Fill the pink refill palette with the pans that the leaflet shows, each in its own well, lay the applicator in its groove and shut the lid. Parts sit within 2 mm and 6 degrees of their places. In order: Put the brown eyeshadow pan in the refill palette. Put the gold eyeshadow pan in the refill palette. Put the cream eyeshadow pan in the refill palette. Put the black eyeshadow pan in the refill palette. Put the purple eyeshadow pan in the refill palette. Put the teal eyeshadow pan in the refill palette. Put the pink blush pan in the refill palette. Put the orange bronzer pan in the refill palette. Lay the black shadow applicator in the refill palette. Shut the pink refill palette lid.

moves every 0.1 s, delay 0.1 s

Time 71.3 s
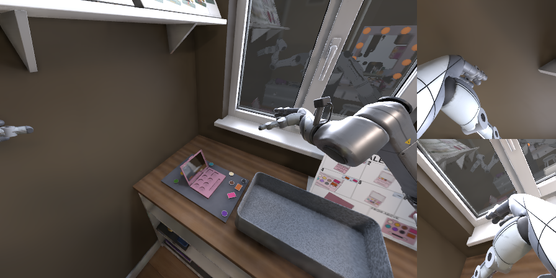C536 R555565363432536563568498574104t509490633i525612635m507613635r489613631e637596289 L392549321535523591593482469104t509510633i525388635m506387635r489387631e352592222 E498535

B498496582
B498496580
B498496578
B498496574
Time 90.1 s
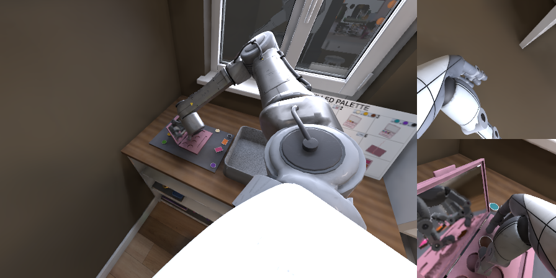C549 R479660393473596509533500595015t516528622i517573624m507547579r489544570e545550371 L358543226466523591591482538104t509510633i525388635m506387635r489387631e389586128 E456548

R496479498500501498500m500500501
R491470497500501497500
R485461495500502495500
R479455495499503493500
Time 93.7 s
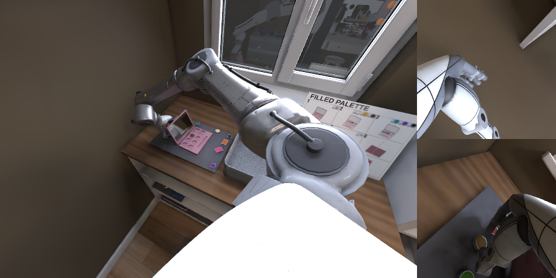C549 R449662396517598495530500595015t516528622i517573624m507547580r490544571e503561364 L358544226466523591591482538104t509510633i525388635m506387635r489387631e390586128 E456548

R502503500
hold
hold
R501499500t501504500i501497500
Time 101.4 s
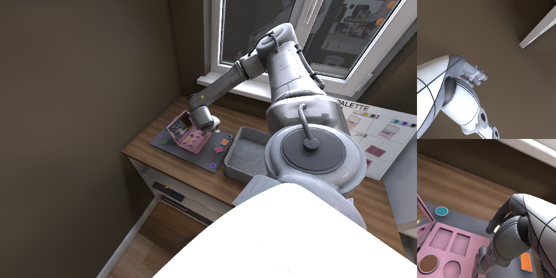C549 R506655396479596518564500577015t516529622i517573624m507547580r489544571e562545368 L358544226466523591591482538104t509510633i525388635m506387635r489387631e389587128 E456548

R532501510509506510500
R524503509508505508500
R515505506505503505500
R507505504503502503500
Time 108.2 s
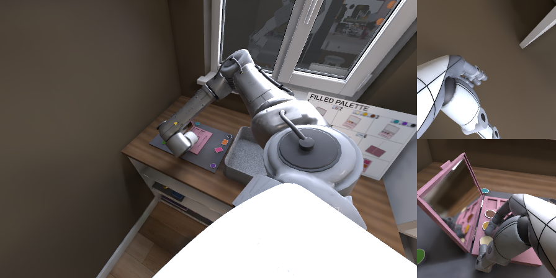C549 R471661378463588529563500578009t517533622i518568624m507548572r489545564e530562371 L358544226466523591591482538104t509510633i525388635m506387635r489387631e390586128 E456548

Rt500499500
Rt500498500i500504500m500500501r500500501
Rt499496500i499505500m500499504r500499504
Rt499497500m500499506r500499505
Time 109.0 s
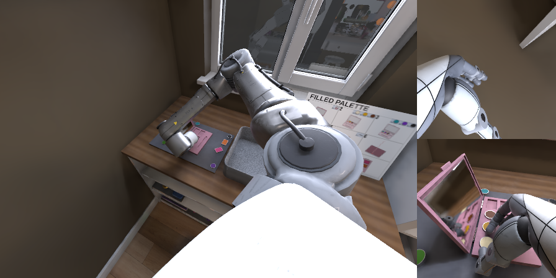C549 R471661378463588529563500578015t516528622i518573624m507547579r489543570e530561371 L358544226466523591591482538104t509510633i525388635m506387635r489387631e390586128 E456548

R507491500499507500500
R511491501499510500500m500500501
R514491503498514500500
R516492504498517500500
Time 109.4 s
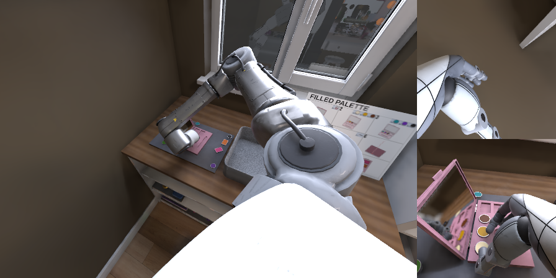C549 R475657378468589533573501568015t516528622i518573624m507547580r489543571e532560371 L358544226466523591591482538104t509510633i525388635m506387635r489387631e390586128 E456548

R517494504498518501500
R517495504497518501500e505500500
R517496505497519500500e503500500
R517496504498519500500e503501500
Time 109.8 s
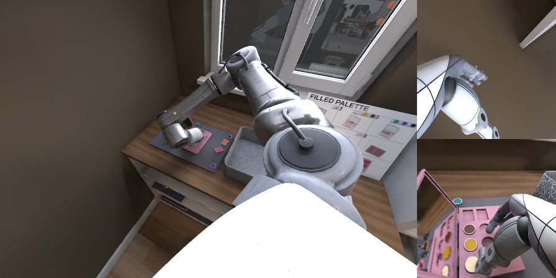C549 R482654380476590537587504549015t516528622i518573624m507547580r489543571e534559371 L358544226466523591591482538104t509510633i525388635m506387635r489387631e390586128 E456548

R518497505498519501500
R517498505497518501500
R517498505497518501500
R517497505498519501500
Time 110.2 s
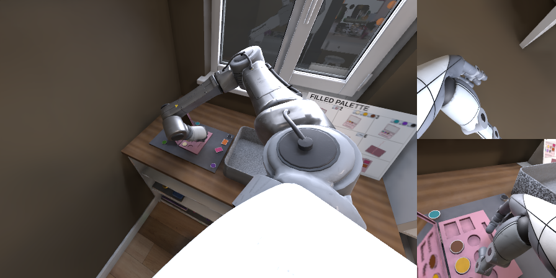C549 R489653382485591539597506523015t516528622i518573624m507547580r489543571e538560372 L358544226466523591591482538104t509510633i525388635m506387635r489387631e390586128 E456548

R517498505498519502500
R518499505498519502500
R517499505498518502500
R517499505498518501500
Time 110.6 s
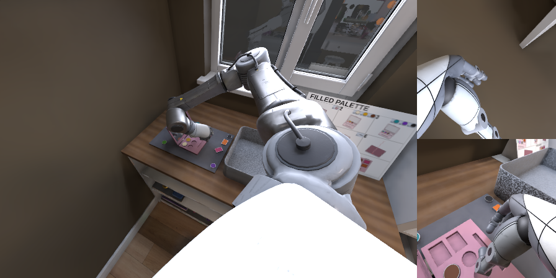C549 R496653385494592539599509494015t516528622i518573624m507547580r489543571e543561371 L358544226466523591591482538104t509510633i525388635m506387635r489387631e390586128 E456548

R517499505498519501500
R517499506498519502500
R517500505498518502500
R517500505499518501500
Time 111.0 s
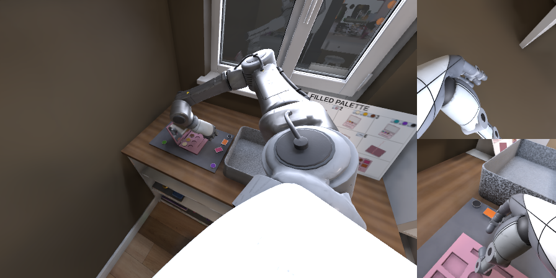C549 R504653387503593537594510467015t516528622i518573624m507547580r489543571e548562371 L358544226466523591591482538104t509510633i525388635m506387635r489387631e390586128 E456548

R515500505499519501500
R515501504498519501500
R514500504498519500500
R514500504498518500500
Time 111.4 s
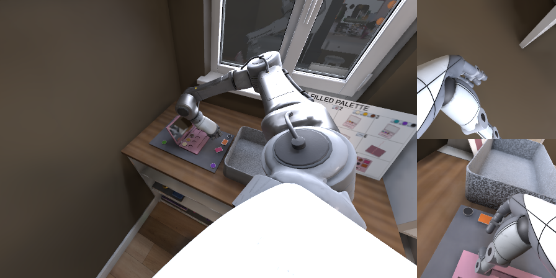C549 R510653389512594533581510442015t516528622i518573624m507547580r489543571e552563370 L358544226466523591591482538104t509510633i525388635m506387635r489387631e389586128 E456548

R514501504498518500500
R513501503498519500500
R513500503498519500500
R513500503498518501500
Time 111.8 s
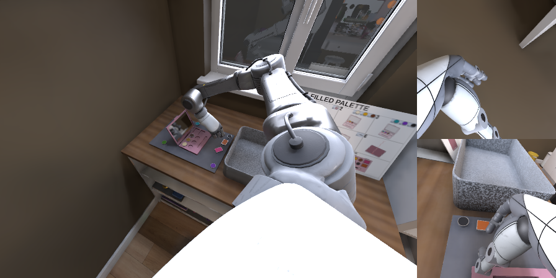C549 R516654390520595525561508422015t516528622i518573624m507547580r489543571e555565370 L358544226466523591591482538104t509510633i525388635m506387635r489387631e389586128 E456548

R513500503498518501500
R513500503498518500500
R513501503498519500500
R514501503498519500500
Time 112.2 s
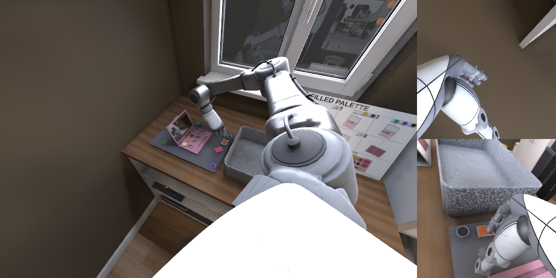C549 R521654391526595516538505408015t516528622i518573624m507547580r489543571e559567369 L358543226466523591591482538104t509510633i525388635m506387635r489387631e389586128 E456548

R513501503498518501500
R513501503498518501500
R514501503499518501500
R514502502499518501500
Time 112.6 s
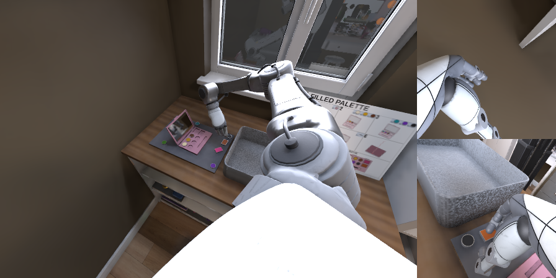C549 R527655392528596505511502401015t516528622i518573624m507547580r489543571e563569367 L358543226466523591591482538104t509510633i525388635m506387635r489387631e389586128 E456548

R512502502499515501500
R509503501499512501500
R507503500499508501500
R505503500499505500500
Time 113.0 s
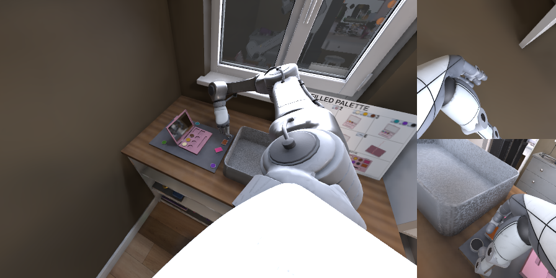C549 R531656393527596497489500401015t516528622i518573624m507547580r489543571e567571366 L358543226466523591591482538104t509510633i525388635m506387635r489387631e389586128 E456548

R503502500500502500500
hold
hold
hold
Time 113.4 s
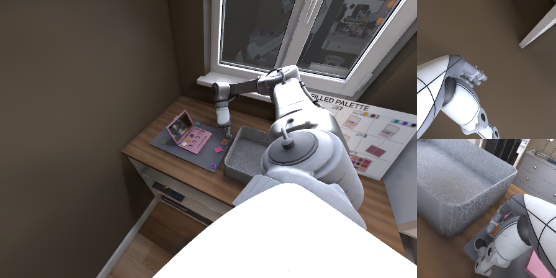C549 R532657393527596497487500401015t516528622i518573624m507547580r489543571e567571366 L358543226466523591591482538104t509510633i525388635m506387635r489387631e389586128 E456548

hold
hold
R500499498
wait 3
R500502499
R501505498
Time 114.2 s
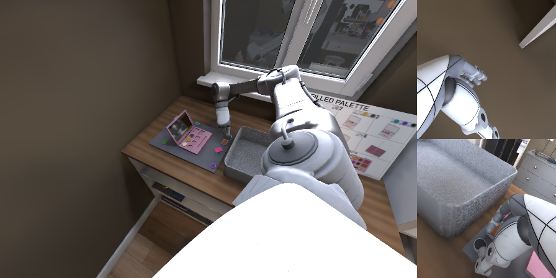C549 R532657393527596497487500401015t516528622i518573624m507547580r489543571e567572366 L358543226466523591591482538104t509510633i525388635m506387635r489387631e389586128 E456548

R502510497
R503513497
R503512498
R503508499
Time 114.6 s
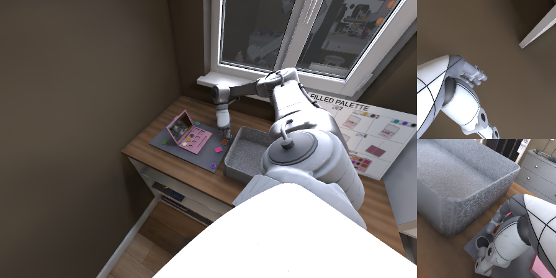C549 R533662392527596496487500401015t516528622i518573624m507547580r489543571e567574366 L358543226466523591591482538104t509510633i525388635m506387635r489387631e389586128 E456548

hold
R501500499
hold
hold
Rt500503500i500496500
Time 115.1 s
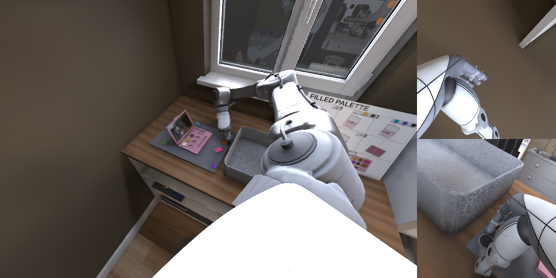C549 R533664392527596497487500401015t516528622i518573624m507547580r489543571e567575365 L358543226466523591591482538104t509510633i525388635m506387635r489387631e389586128 E456548

Rt501505500i501494500
Ri501494500
Rt500501500i500497500
Rt500502499i500497498
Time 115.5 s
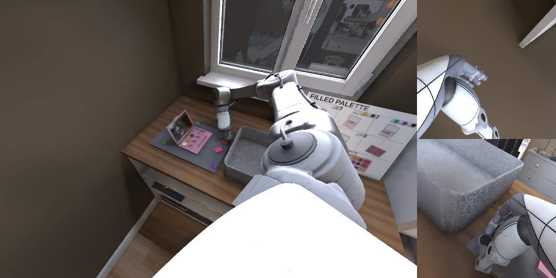C549 R533663392527596497487500401010t516531622i518569625m507547580r489543571e567575366 L358543226466523591591482538104t509510633i525388635m506387635r489387631e389586128 E456548

Rt500506498i501494497m500500497r500500498
Rt501508498i502492496r500500497
Rt500508498i501493497m500500496r500500497
Rt501508498m500500497r500500497
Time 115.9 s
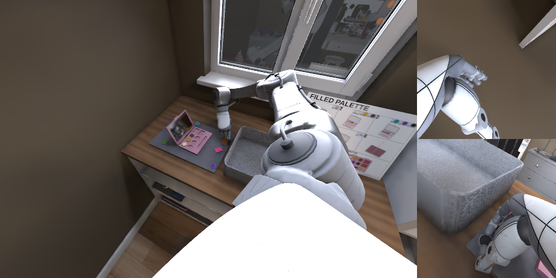C549 R533663392527596497487500401009t517532622i519568623m507547577r489544568e567575366 L358543226466523591591482538104t509510633i525388635m506387635r489387631e389586128 E456548

Rt501508498m500500497r500500497
Rt500508498m500500497r500500497
Rt500508498m500500497r500501497
hold
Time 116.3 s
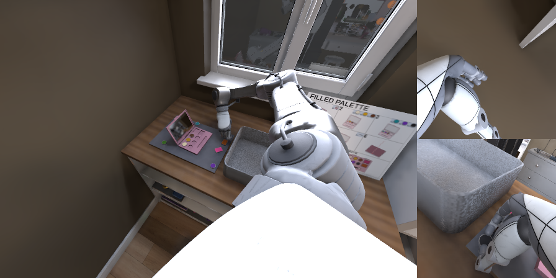C549 R533663392527596497487500401009t517532622i518568623m507547572r489544564e567575366 L358544226466523591591482538104t509510633i525388635m506387635r489387631e389586128 E456548

R500498499t501508498m500500497r500501497
R500495499
R495490499500502500500
R487485498500503500500t501508497m500501498r500501499
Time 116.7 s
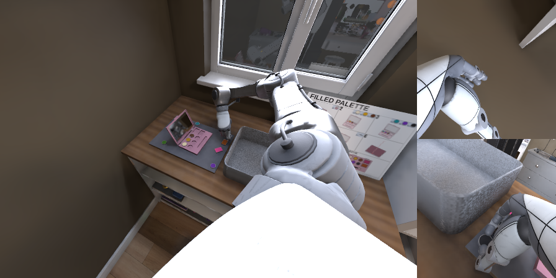C549 R532662392527596496486500401009t517532622i518567623m507547570r489545561e567574366 L358543226466523591591482538104t509510633i525388635m506387635r489387631e389586128 E456548

R477485498500505500500
R467488497500508500500
R460491497499510500500
R457494496499510500500t500505498i500496499m500501500r500501499
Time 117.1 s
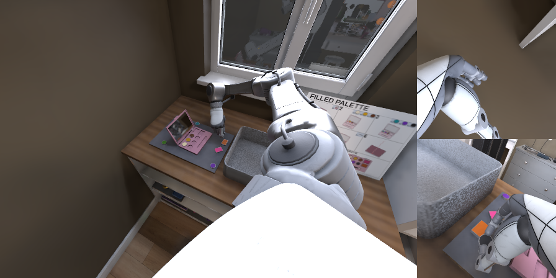C549 R519656391527596493476500403009t517532622i518568623m507548568r489546561e561574367 L358543226466523591591482538104t509510633i525388635m506387635r489387631e389586128 E456548

R457495495500510500500t500503499i500498500m500500501r500500501e475505504
R457494494501511501500m500500502
R457494494501511501500t500504498i500497499r500499502
R459496494500510501500t501505498i501496498
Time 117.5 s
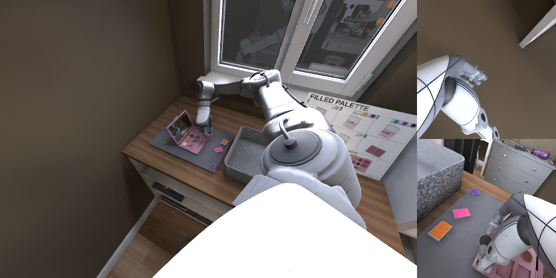C549 R500655389526596489461500408010t517532622i518568624m507548570r489546562e552576368 L358544226466523591591482538104t509510633i525388635m506387635r489387631e389586128 E456548

R465500495500509501500t501506498i501495498
R475507496501506500500t501507498i501494498m500500499r500501499
R486511497501504500500t501508498
R496510499t501507498m500500498r500501498
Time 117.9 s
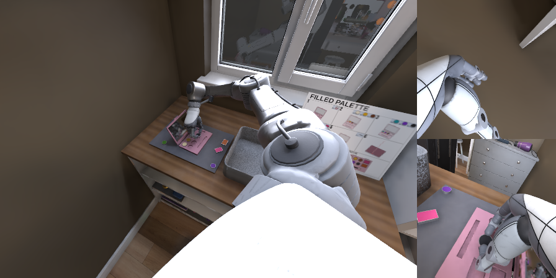C549 R489657388525596487452500412010t517532622i518568623m507548569r489546561e545580368 L358544226466523591591482538104t509510633i525388635m506387635r489387631e390586128 E456548

R501506499t501507498
R502502499500500501500t500505498i500496499
R501500499
hold
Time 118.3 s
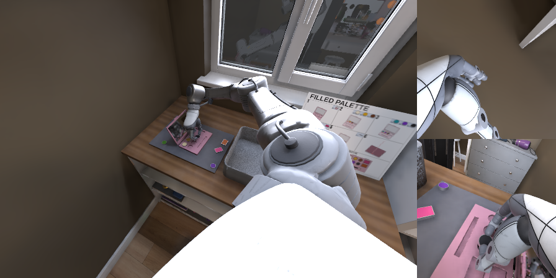C549 R489659387524596487452500413010t517532622i518568624m507548568r489547560e545581368 L358544226466523591591482538104t509510633i525388635m506387635r489387631e389586128 E456548

Rt500503499i500498499m500500502r500499501
R500499500m500500503r500499502
R500499501r500499503
R500500501m500500502
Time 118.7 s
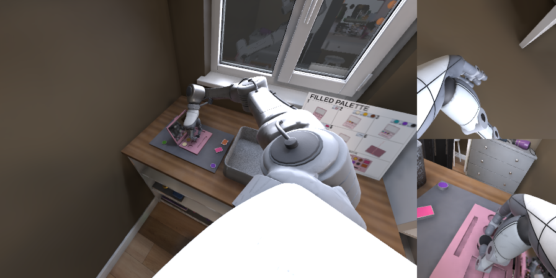C549 R488659388524596487452500413010t517532622i518568623m507548571r489545563e544581368 L358544226466523591591482538104t509510633i525388635m506387635r489387631e390586128 E456548

R500501500
R500502499
R500503499
R500504499
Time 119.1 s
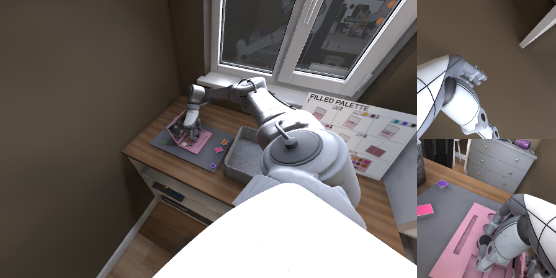C549 R488660388524596487452500412010t517532622i518568623m507548571r489545563e544582368 L358544226466523591591482538104t509510633i525388635m506387635r489387631e390586128 E456548

R501505500
R501504500
hold
hold
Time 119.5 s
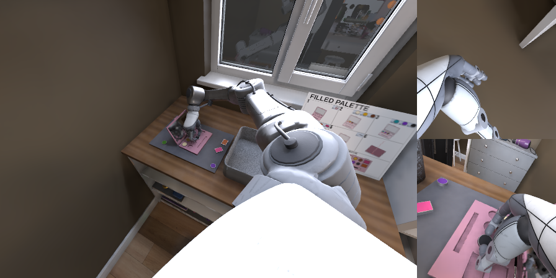C549 R488662388524596487452500413010t517532622i518568623m507548571r489545563e543583367 L358544226466523591591482538104t509510633i525388635m506387635r489387631e390586128 E456548

R501499499
hold
Rt500502500i500499500
R501498499t500501500i500499500
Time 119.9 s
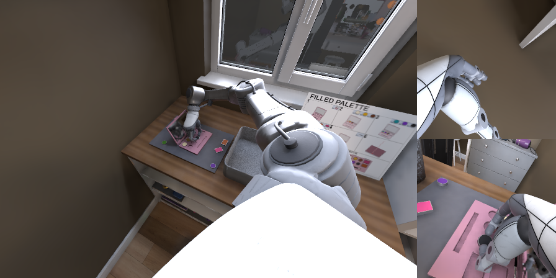C549 R488662388524596487452500412010t517532622i518568623m507548571r489545563e543583367 L358544226466523591591482538104t509510633i525388635m506387635r489387631e390586128 E456548

R501497499t500499500i500501500
hold
Rt500498500i500502500
Rt499497500i499504500m500500502r500499502
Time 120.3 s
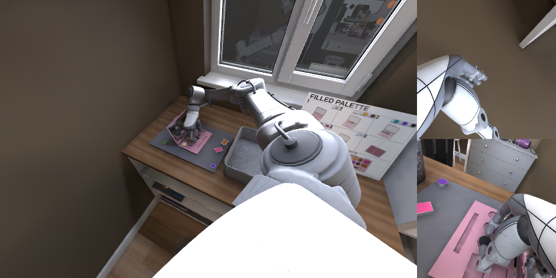C549 R488661388524596487452500412012t516531622i518569623m507548571r489545563e543583367 L358544226466523591591482538104t509510633i525388635m506387635r489387631e390586128 E456548

Rm500499505r500499505
Rm500499506r500499506
Ri500501500m500499505r500499505
R501497499m500500503
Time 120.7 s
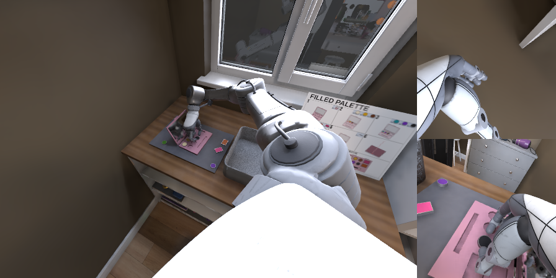C549 R488661388524596487452500412015t516529622i517573624m507547578r489544570e543583367 L358544226466523591591482538104t509510633i525388635m506387635r489387631e390586128 E456548

R501493498m500500502
R503489494499501499500r500500501
R506487485498504496500i500499500
R511488475496506494500
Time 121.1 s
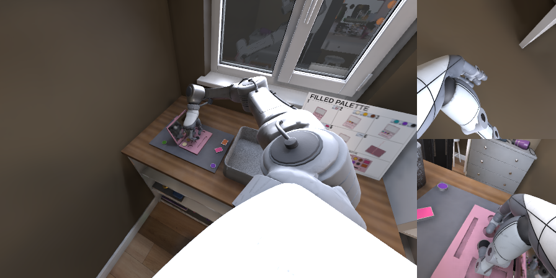C549 R489658385526595485450500414015t516528622i518573624m507547580r489543571e547580368 L358544226466523591591482538104t509510633i525388635m506387635r489387631e390586128 E456548

R517493466494509493500
R520497459492510491500
R522499456491511490500
R521499455491511490500
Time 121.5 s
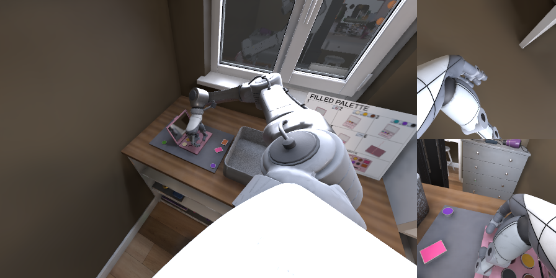C549 R497655369535589472438500421015t516528622i518572624m507547580r489543571e559578367 L358544226466523591591482538104t509510633i525388635m506387635r489387631e389586128 E456548

R521500456491511490500
R519501460492510491500
R517503467493508493500
R513504477495506496500
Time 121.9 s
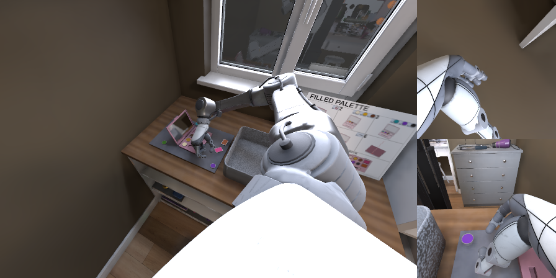C549 R505655352541581458428501430015t516528622i518572624m507547580r489543571e569577364 L358544226466523591591482538104t509510633i525388635m506387635r489387631e389586128 E456548

R508505486497503498500
R505504493
R502502497
hold
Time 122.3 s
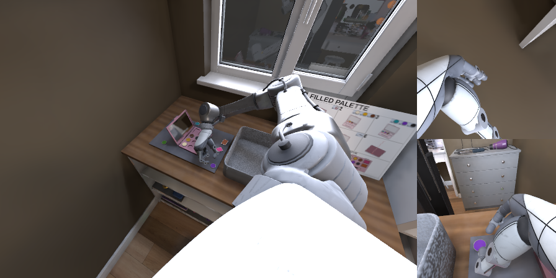C549 R507657348542579455426500432015t516528622i518572624m507547580r489543571e571578363 L358544226466523591591482538104t509510633i525388635m506387635r489387631e389586128 E456548

hold
R502502498
R502506496
R504511493
R505514491
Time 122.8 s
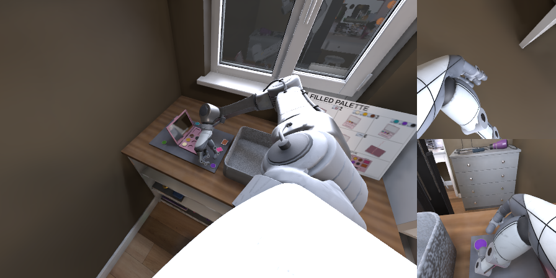C549 R507659347542579455426500432015t516528622i518572624m507547580r489543571e571579363 L358544226466523591591482538104t509510633i525388635m506387635r489387631e389586128 E456548

R505512492
R504507494
R502503497
hold
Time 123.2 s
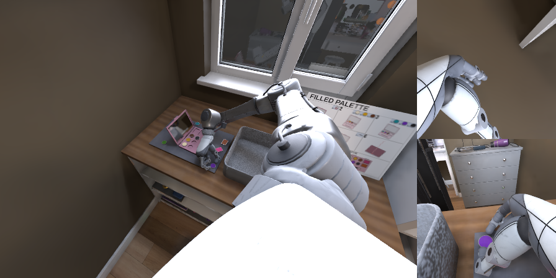C549 R509664344542579455427500432015t516528622i518572624m507547580r489543571e572581362 L358544226466523591591482538104t509510633i525388635m506387635r489387631e389586128 E456548

hold
R501499499
Rt500501500i500498500
Rt501505500i501495500
hold
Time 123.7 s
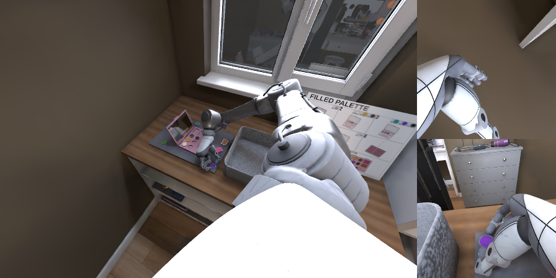C549 R509664344542579455426500432013t516530622i518570624m507547580r489543571e572581362 L358544226466523591591482538104t509510633i525388635m506387635r489387631e389586128 E456548

Rt501505500i501495500
Rt500501500i500498499
Rt500504499i500495498m500500498r500500498
Rt500507497i501492496m500500496r500500497
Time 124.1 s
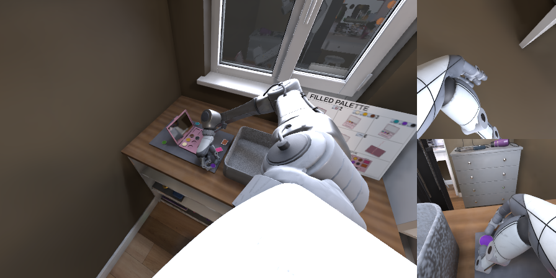C549 R509664344542579455426500432010t517531622i518569624m507547579r489543571e572581362 L358544226466523591591482538104t509510633i525388635m506387635r489387631e389586128 E456548

Rt500507498i501493497r500500497
Rt500508498i501493498m500500497r500500497
Rt500508498m500500497r500500497
Rt500508498m500500497r500500497
